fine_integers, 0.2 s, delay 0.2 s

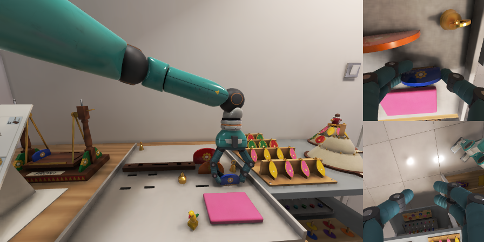R 363 -407 327, 1 1 -100, -65 76 0, 29, tips 0 -24 145, 12 23 146, -12 23 147. L 513 199 41, -11 -12 -99, 64 -77 3, 46, tips 0 33 145, 12 -23 145, -12 -38 147. Base. Head 46 11. Camera 173 67 284, 68 70 -20, 72 -70 0
36285,-40700,32748,-10794,29342,114,2936,0,-2366,14530,1151,2269,14634,-1152,2291,14673,51339,19884,4065,28747,10348,-2151,4628,0,3273,14511,1151,-2313,14483,-1151,-3818,14678,0,0,0,7985,2002

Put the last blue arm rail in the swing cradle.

36251,-40687,32742,-10792,29339,112,2979,0,-2386,14564,1151,2302,14643,-1152,2325,14682,51308,20408,9904,28068,11826,-1867,3139,0,2185,14219,1152,-2314,14470,-1151,-2153,14424,8,-1,0,7956,2002
